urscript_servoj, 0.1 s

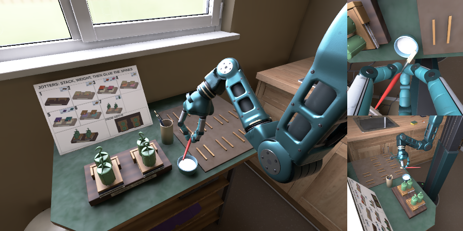R joints -9 -2 119 46 -99 144, 319 151 142, -25 19 -95, -40 -92 -7, 1, tips 0 -14 151, 5 3 152, -6 4 152. Torso joints 772. Base. Camera -103 266 551, 80 -10 -59, -14 -99 -2
servoj([-0.1573, -0.0278, 2.0853, 0.8072, -1.7349, 2.5157])
rq_move(253)
set_thumb([0.000, -0.014, 0.151])
set_index([0.005, 0.003, 0.152])
set_middle([-0.006, 0.004, 0.152])
set_torso([0.772])
set_base([0.000, 0.000, 0.0000])

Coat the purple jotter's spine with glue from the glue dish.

servoj([-0.2117, 0.0525, 1.8634, 0.8014, -1.7747, 2.7017])
rq_move(238)
set_thumb([0.000, 0.002, 0.142])
set_index([-0.018, -0.010, 0.135])
set_middle([0.016, -0.009, 0.135])
set_base([0.000, 0.000, -0.0004])
